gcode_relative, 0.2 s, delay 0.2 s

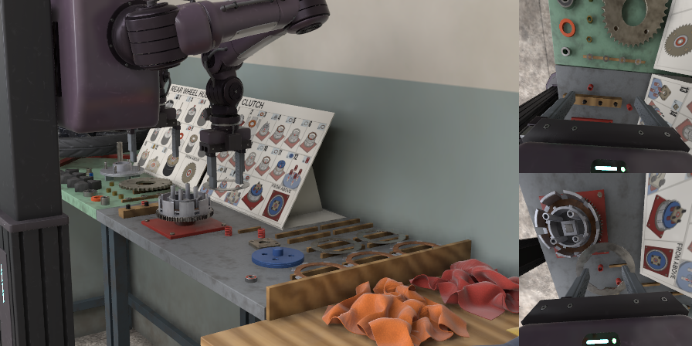R 353 22 119, 1 0 -100, 100 0 1, 59. L 321 335 134, 0 0 -100, 100 0 0, 110. Base. Camera -521 -1466 508, 53 82 -21, 84 -54 0

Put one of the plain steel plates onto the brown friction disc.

T1 G91 G1 X-23.2 Y29.0 Z-5.1 A0.0 B0.0 C0.0 S65.1
